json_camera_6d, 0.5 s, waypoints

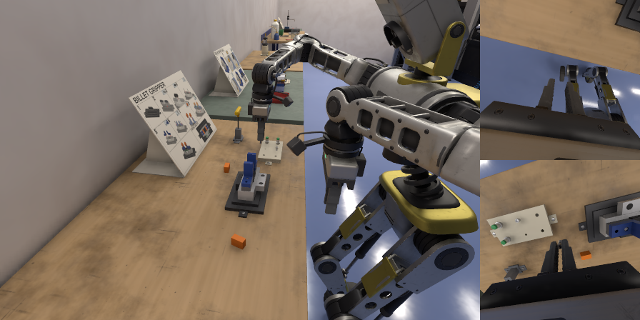R 72 -82 971, 0 88 48, -19 47 -86, 9. L 185 89 579, 0 88 48, 18 -47 86, 21. Base. Camera 507, 0 -88 -48
{"right": {"position": [0.072, -0.082, 0.971], "rotation": [0.981, 0.098, -0.168, -0.195, 0.474, -0.859], "gripper": 0.009}, "left": {"position": [0.185, 0.089, 0.579], "rotation": [-0.983, -0.088, 0.162, 0.184, -0.472, 0.862], "gripper": 0.021}, "base": [0.000, 0.000, 0.000]}

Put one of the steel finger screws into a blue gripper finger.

{"right": {"position": [0.045, -0.047, 0.880], "rotation": [0.893, -0.213, 0.397, 0.451, 0.433, -0.781], "gripper": 0.000}, "left": {"position": [0.185, 0.089, 0.579], "rotation": [-0.983, -0.089, 0.161, 0.184, -0.472, 0.862], "gripper": 0.021}, "base": [0.000, 0.000, 0.000]}
